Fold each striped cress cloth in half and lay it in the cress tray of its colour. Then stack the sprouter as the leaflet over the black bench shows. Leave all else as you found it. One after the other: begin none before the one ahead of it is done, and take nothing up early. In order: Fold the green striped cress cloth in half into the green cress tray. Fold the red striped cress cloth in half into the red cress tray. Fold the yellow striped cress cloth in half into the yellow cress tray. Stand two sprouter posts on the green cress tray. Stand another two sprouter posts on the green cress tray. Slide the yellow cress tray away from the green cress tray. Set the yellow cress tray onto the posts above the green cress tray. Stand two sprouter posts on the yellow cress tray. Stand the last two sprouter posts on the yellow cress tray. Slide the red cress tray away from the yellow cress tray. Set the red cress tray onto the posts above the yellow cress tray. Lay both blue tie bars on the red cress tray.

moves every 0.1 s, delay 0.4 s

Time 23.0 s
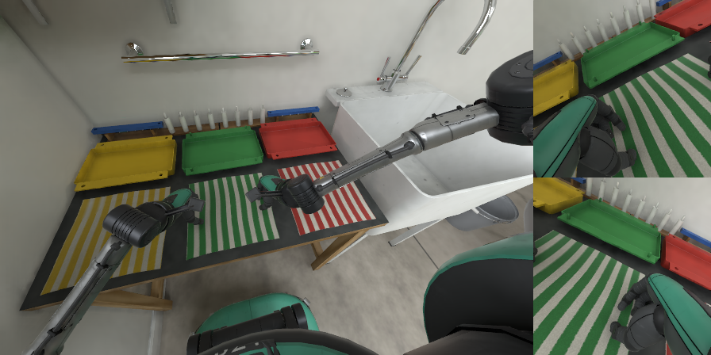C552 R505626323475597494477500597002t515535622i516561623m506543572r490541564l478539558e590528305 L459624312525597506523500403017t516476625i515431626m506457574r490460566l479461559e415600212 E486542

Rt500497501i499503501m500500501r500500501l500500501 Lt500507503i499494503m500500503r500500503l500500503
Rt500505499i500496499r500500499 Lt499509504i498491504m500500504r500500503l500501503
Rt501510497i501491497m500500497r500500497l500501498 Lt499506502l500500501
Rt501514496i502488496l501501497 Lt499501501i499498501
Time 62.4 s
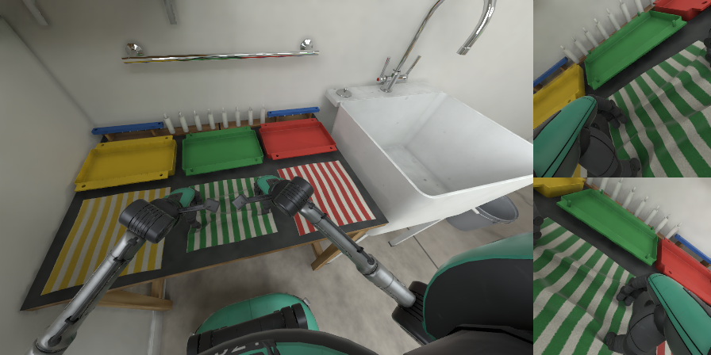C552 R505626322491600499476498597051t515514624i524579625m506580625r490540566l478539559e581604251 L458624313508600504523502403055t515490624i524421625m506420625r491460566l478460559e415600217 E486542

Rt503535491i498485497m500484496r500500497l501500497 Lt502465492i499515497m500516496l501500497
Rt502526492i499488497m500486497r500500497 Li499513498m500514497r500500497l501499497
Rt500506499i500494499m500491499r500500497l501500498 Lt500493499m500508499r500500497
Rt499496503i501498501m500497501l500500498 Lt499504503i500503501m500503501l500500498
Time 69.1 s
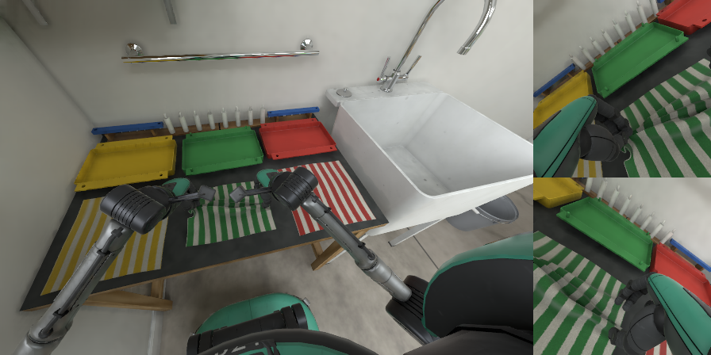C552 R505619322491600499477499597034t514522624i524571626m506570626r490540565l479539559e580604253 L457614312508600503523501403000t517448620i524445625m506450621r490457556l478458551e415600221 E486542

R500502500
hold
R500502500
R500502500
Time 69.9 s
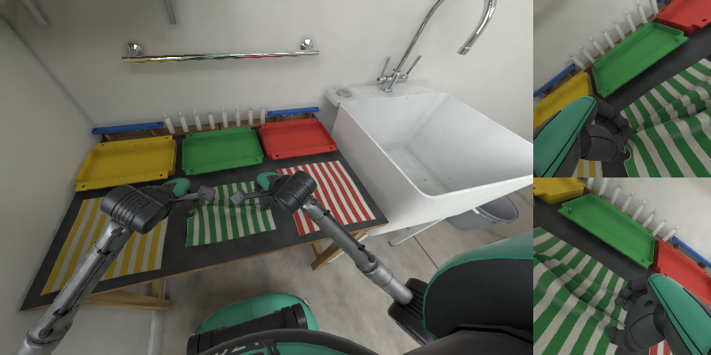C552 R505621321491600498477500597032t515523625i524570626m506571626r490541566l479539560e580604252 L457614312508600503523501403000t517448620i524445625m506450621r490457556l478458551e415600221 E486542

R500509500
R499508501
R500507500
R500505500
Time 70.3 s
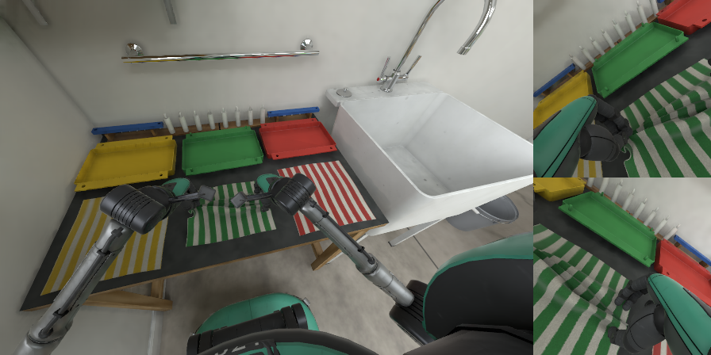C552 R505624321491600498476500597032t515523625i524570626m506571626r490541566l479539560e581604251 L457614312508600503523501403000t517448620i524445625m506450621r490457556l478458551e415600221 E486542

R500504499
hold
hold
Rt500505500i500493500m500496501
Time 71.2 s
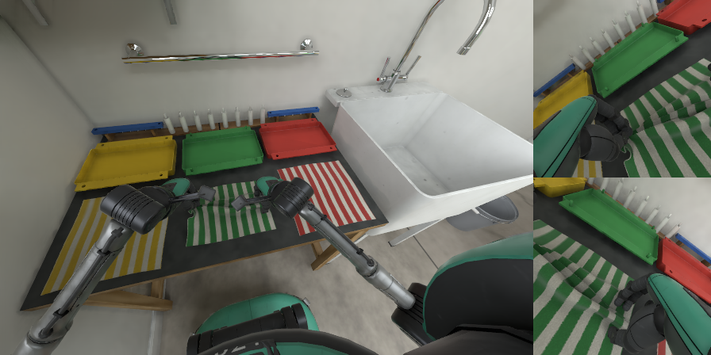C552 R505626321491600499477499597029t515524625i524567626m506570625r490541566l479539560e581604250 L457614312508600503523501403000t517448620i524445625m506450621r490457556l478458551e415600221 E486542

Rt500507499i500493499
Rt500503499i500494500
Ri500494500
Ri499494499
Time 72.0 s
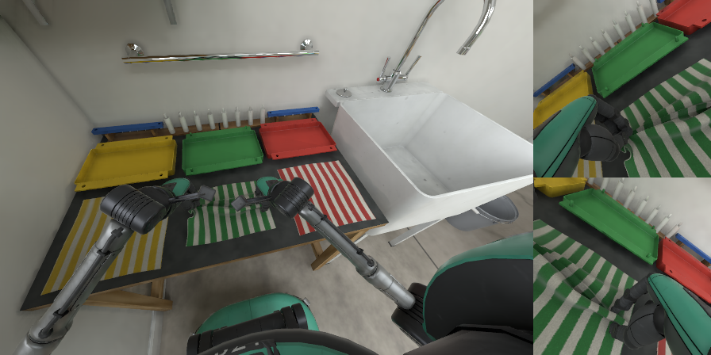C552 R505626321491600498476499597017t515529625i524552626m506571625r490541566l479539560e581604250 L457614312508600503523501403000t517448620i524445625m506450621r490457556l478458551e415600221 E486542

Rm500495499r500500497l501501497
Rt501511497r500500497l501500497
Rl500500498
Rr500500497l500500498
Rr500500497l500500498
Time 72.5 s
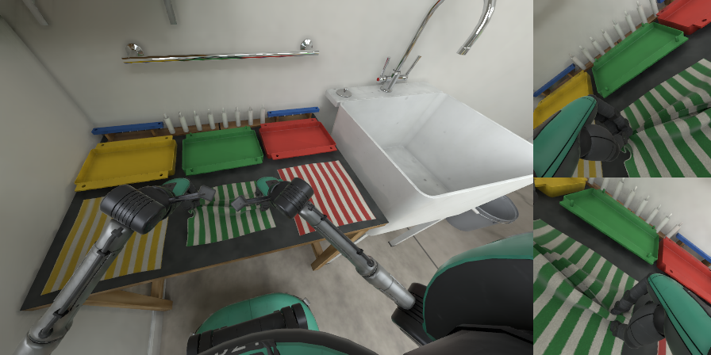C552 R505626321491600498476499597010t515533624i523549625m506568624r490541563l479539557e581604250 L457614312508600503523501403000t517448620i524445625m506450621r490457556l478458551e415600221 E486542

Rt501510497i498495498m500499500l500501498
Rr500501498l500501498
hold
R500502500500500499500i499494498r499501499l500501499
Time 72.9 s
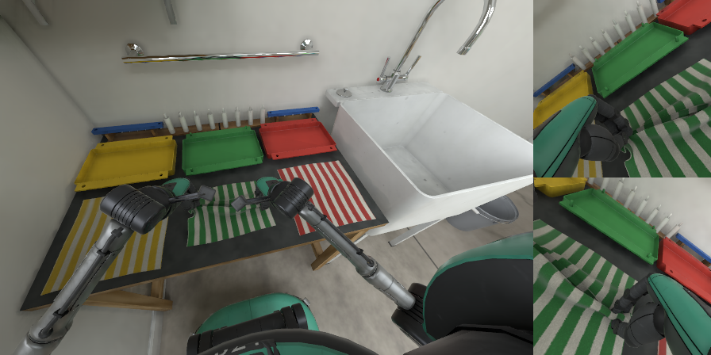C552 R505626321491600499476499597007t515535624i524550625m506565624r490540560l479539554e581604250 L457614312508600503523501403000t517448620i524445625m506450621r490457556l478458551e415600221 E486542

R500501500r499501499l500501499
R500500500m500499500
Rr500501499
R500500500r500501499
hold
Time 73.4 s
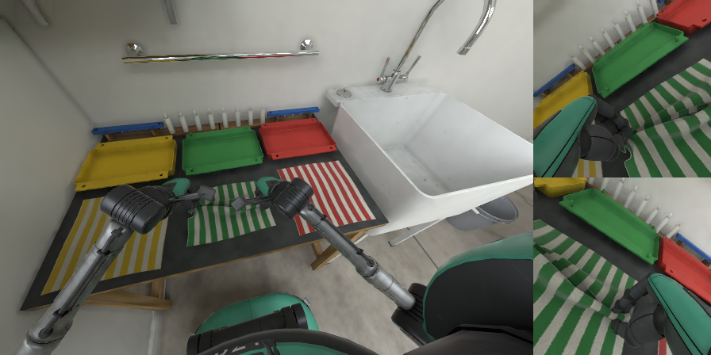C552 R505626321491600499477499597006t515536624i523550625m506565624r490541557l479541552e581604250 L457614312508600503523501403000t517448620i524445625m506450621r490457556l478458551e415600221 E486542

hold
R500500500
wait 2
R500497500
R500494500m500499500
R500492501
R500490501t501508498e500499507
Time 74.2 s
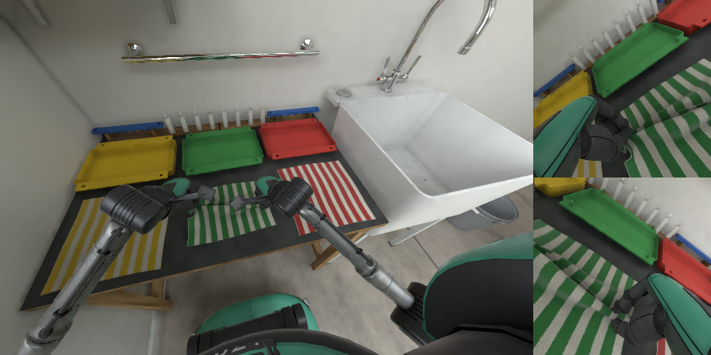C552 R505626321491600498477499597005t515537623i524549625m506564624r490543556l478541551e581604250 L457614312508600503523501403000t517448620i524445625m506450621r490457556l478458551e415600221 E486542

R500489501
R500488501i498493498
R500488502t501508498m500499500
R499489502t501508497
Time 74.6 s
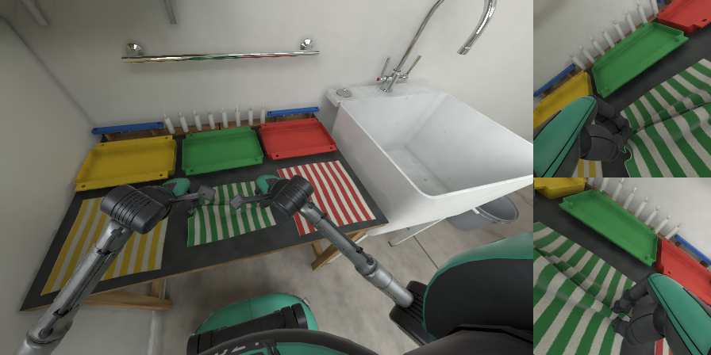C552 R505624321491600498477500597004t515538623i524549625m506563624r490543556l478541551e580604251 L457614312508600503523501403000t517448620i524445625m506450621r490457556l478458551e415600221 E486542

R499491501t502509497i497492497m500498499
R500492501
R500495501
R500497500m500499500
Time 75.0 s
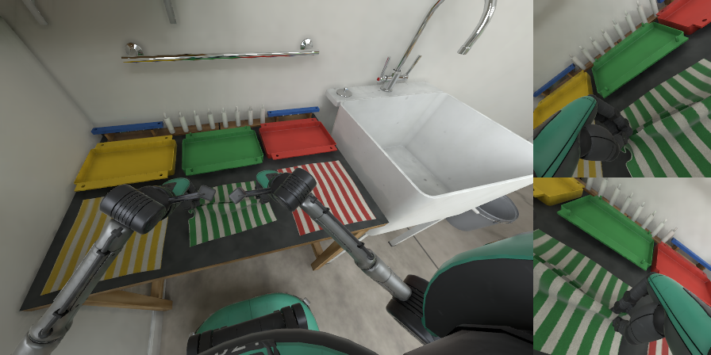C552 R505619322491600499477499597002t514539623i525549625m506563624r490543556l478541551e580604254 L457614312508600503523501403000t517448620i524445625m506450621r490457556l478458551e415600221 E486542

hold
hold
hold
hold
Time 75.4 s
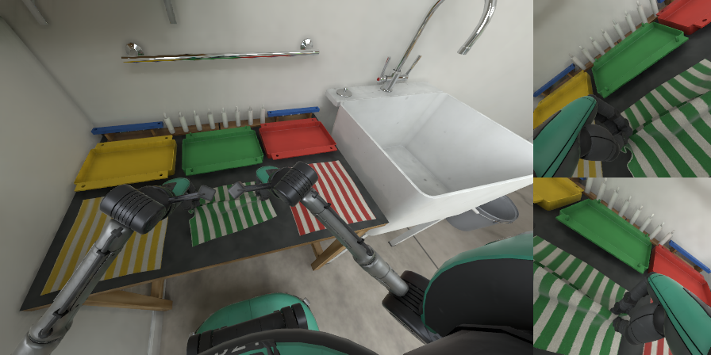C552 R504616322491600499477499597001t514539623i525549625m506561623r490543556l478541551e579604255 L457614312508600503523501403000t517448620i524445625m506450621r490457556l478458551e415600221 E486542

R500497501 L500496500
R500493501 L500493500
R500490501 L500489501
R500488501 L500488501
R499486501 L500487501
R499485501 L500486500
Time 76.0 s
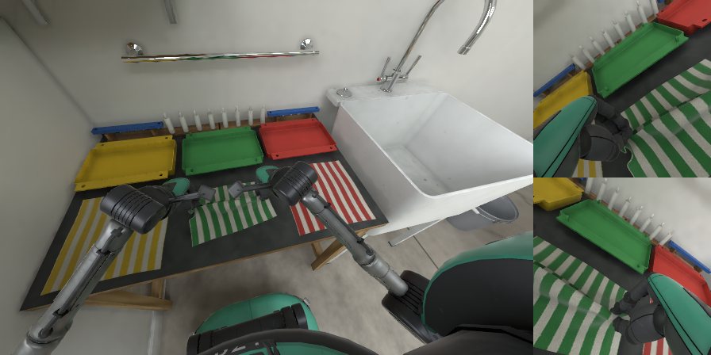C552 R504616322492600498477500597001t514539623i525549625m506561623r490543556l478541551e578604256 L457613312508600503523501403000t517448620i524445625m506450621r490457556l478458551e415600221 E486542

R499485501 L500485500
R500485502 L500484501
R500485501 L500485501
R499485501 L501485501
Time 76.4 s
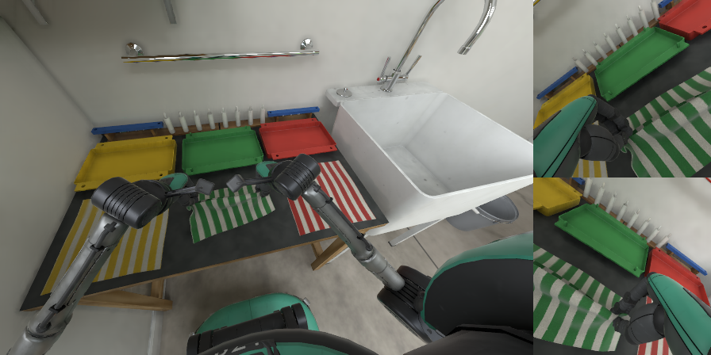C552 R504611323491600498477499597001t514539623i525549625m506561623r490543556l478541551e577604258 L457609312508600503523501403000t517448620i524445625m506450621r490457556l478458551e415599224 E486542

R499486501 L500486501e498497510
R500487501 L500487501
R500489501 L500489500
R500491501 L501490501
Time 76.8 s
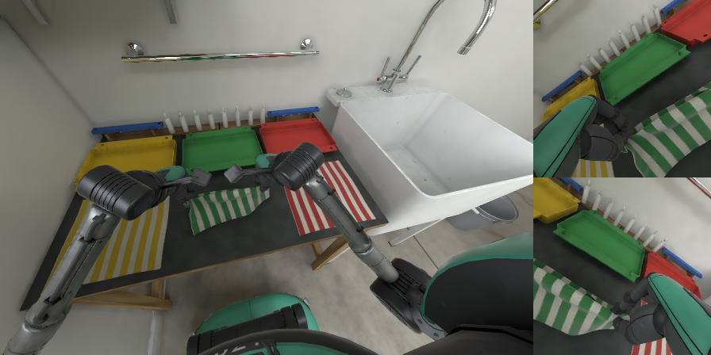C552 R504605323491600499477499597001t514539623i525549625m506561623r490543556l478541551e574604261 L457603313508600503523501403000t517448620i524445625m506450621r490457556l478458551e416599228 E486542

R499492503 L499492503
R498492506 L498492506
R497491509 L498492508
R497491510 L498491510
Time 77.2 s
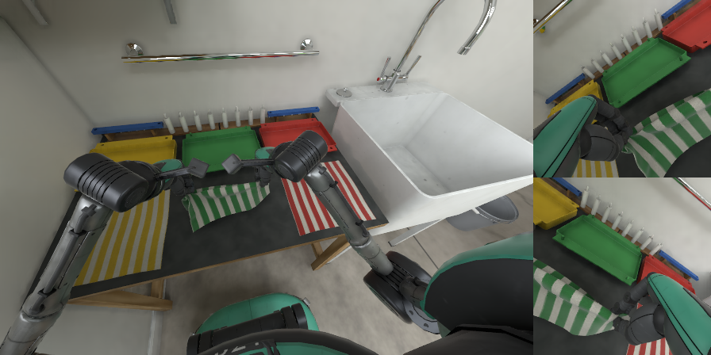C552 R504600324492600499477499597001t514539623i525549625m506561623r490543556l478541551e572603265 L458598313508600503523501403000t517448620i524445625m506450621r490457556l478458551e416598232 E486542

R498490511 L497490511
R498489511 L497488512
R497488512 L497488512
R497488512 L498489512
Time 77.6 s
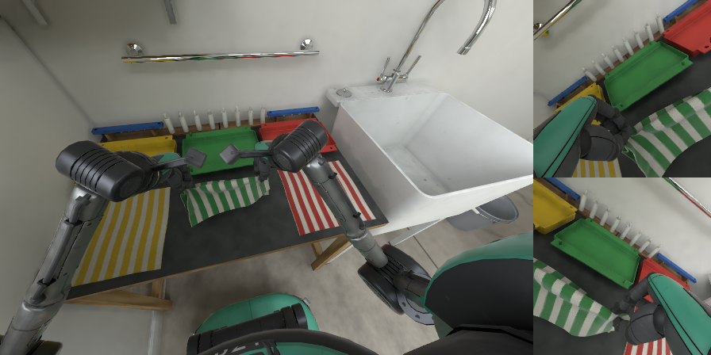C552 R503597326491600499477499597001t514539623i525549625m506561623r490543556l478541551e569602268 L457594315508600503523501403000t517448620i524445625m506450621r490457556l478458551e416597235 E486542

R497489511 L497489511
R497490510 L497490510
R498491509 L498491509
R498493507 L499493508
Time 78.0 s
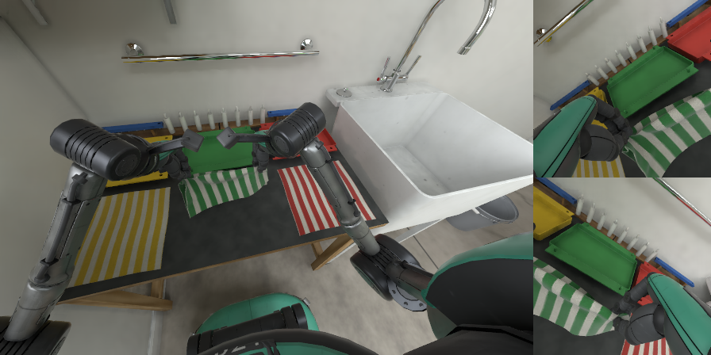C552 R502593331492600499477499597001t514539623i525549625m506561623r490543556l478541551e566600273 L456590320508600503523501403000t517448620i524445625m506450621r490457556l478458551e417596241 E486542

R499496504 L499495505
R500498501
hold
hold
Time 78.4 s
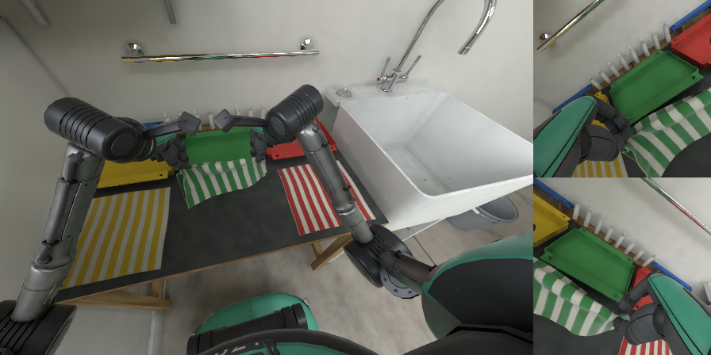C552 R501589335492600498477500597001t514539623i525549625m506561623r490543556l478541551e563598278 L455586324508600503523501403000t517448620i524445625m506450621r490457556l478458551e418594246 E486542

L500500499
hold
hold
hold
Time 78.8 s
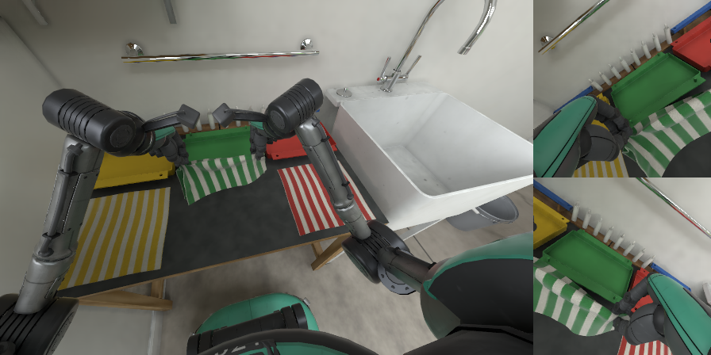C552 R501587336492600499477499597001t514539623i525549625m506561623r490543556l478541551e562598279 L455585325508600503523501403000t517448620i524445625m506450621r490457556l478458551e418593248 E486542

hold
hold
hold
hold
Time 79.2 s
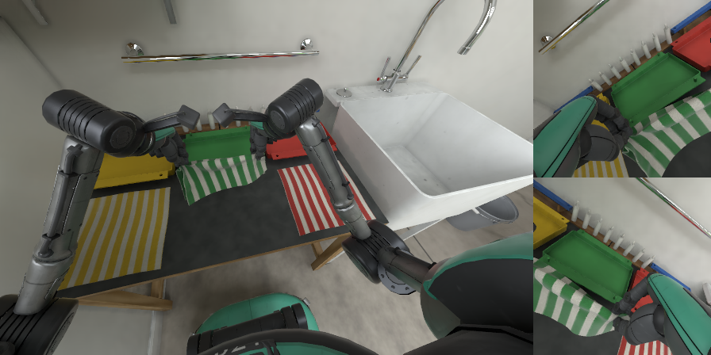C552 R501587336492600499477499597001t514539623i525549625m506561623r490543556l478541551e562598279 L455585325508600503523501403000t517448620i524445625m506450621r490457556l478458551e418593247 E486542

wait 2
R499504503 L500504502
R499508506 L499508505
R498511508 L498511508
R498512509 L498512509
R497513511 L498514510
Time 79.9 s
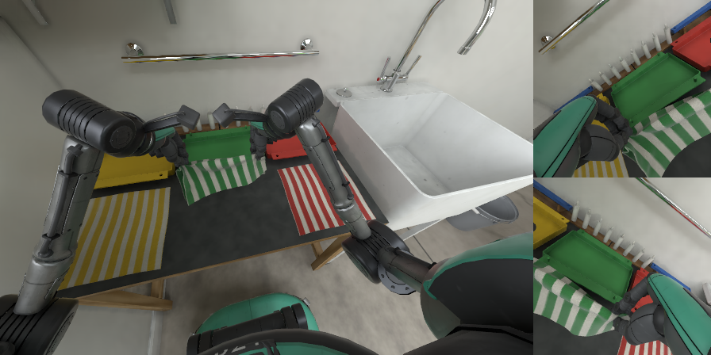C552 R501588336492600499477499597001t514539623i525549625m506561623r490543556l478541551e562598279 L455585325508600503523501403000t517448620i524445625m506450621r490457556l478458551e418593247 E486542

R498513512 L497514511
R497513513 L497513512
R497512513 L497512512
R496511513 L498511513
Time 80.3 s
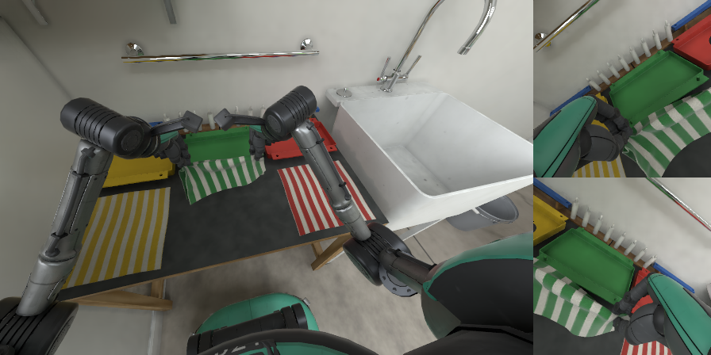C552 R500592340492600498477500597001t514539623i525549625m506561623r490543556l478541551e563598278 L454590328508600503523501403000t517448620i524445625m506450621r490457556l478458551e418594246 E486542

R497509514 L497509513
R497508514 L497508514
R497506515 L497507514
R496505515 L497506515
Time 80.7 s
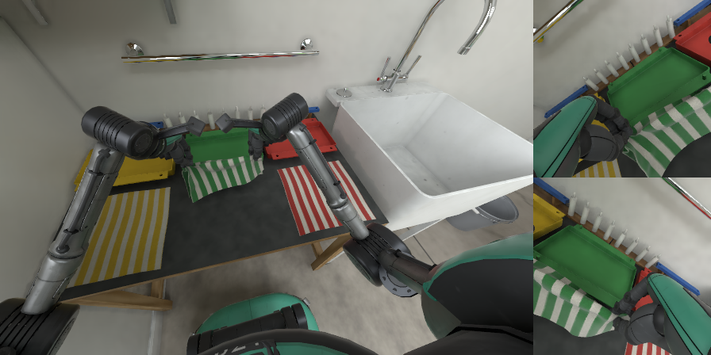C552 R499597345492600498477500597001t514539623i525549625m506561623r490543556l478541551e563598278 L453595333508600503523501403000t517448620i524445625m506450621r490457556l478458551e419594246 E486542

R495505516 L496505516
R495505516 L496504517
R495504517500499501500 L496504516
R496503518 L496504517501500500500
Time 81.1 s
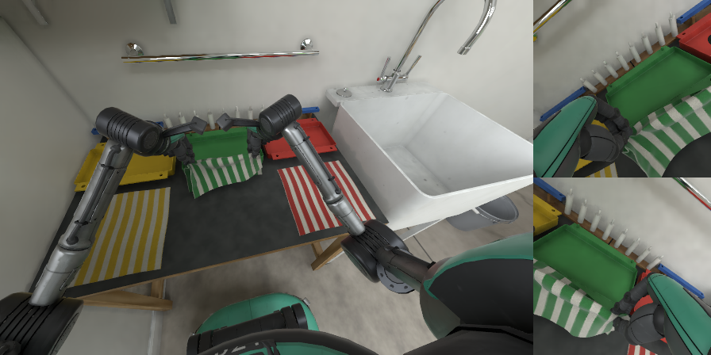C552 R498601351492600498477500597001t514539623i525549625m506561623r490543556l478541551e562597279 L452599339508600503523501403000t517448620i524445625m506450621r490457556l478458551e419594248 E486542

R496503518e502491513 L496504517
R495503517e506488516 L496504517
R496504517e503489513 L495504517
R496505517e496493509 L496505517
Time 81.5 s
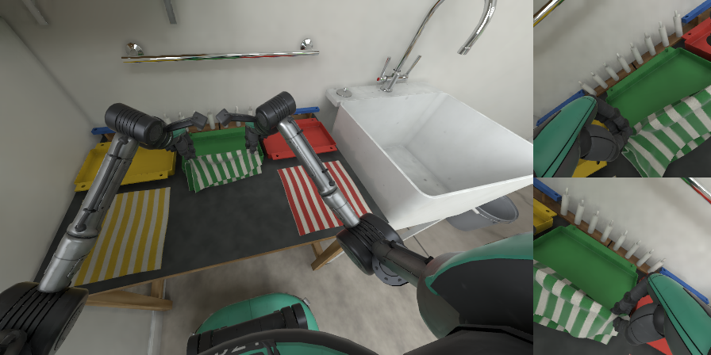C552 R496603358491600498476500597001t514539623i525549625m506561623r490543556l478541551e559596282 L450600346508600503523501403000t517448620i524445625m506450621r490457556l478458551e421592251 E486542

R495506516e494495507 L496505516
R495507516 L496507515
R496507516 L496507515
R496507515e497491508 L496508515
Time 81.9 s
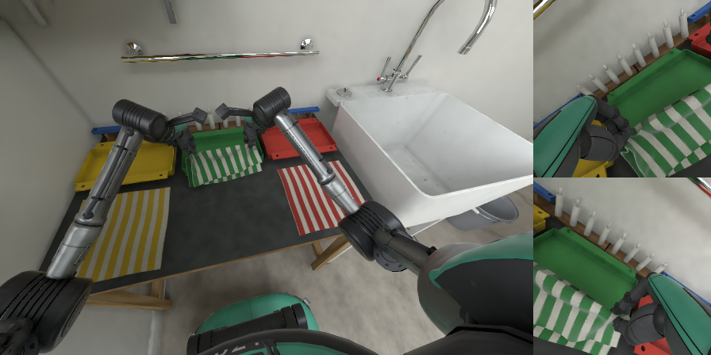C552 R494605365491600498476500597001t514539623i525549625m506561623r490543556l478541551e560592287 L448602353508600503523501403000t517448620i524445625m506450621r490457556l478458551e422590255 E486542

R495507515e501489511 L496508515
R496507516e500489510 L496507516
R496509515e496492508 L497509515
R495508515e496491508 L497508515
